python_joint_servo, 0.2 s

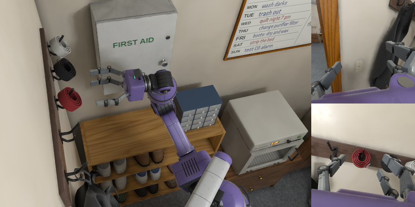R joints -2 123 106 84 -106 78 27, 473 -370 815, 100 -1 7, -1 -100 0, 105. L joints 42 74 61 134 -83 76 44, 428 267 498, 84 -53 -7, -48 -81 35, 128. Torso joints 430. Camera 525 312 1601, -23 -57 -78, -95 30 7
right.servo_j([-0.032, 2.147, 1.858, 1.474, -1.858, 1.354, 0.471])
right.gripper.move(0.105)
left.servo_j([0.740, 1.289, 1.062, 2.333, -1.457, 1.329, 0.764])
left.gripper.move(0.128)
torso.move(0.430)

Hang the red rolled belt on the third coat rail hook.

right.servo_j([0.051, 2.105, 1.868, 1.554, -1.829, 1.463, 0.489])
right.gripper.move(0.124)
left.servo_j([0.740, 1.290, 1.062, 2.333, -1.458, 1.330, 0.765])
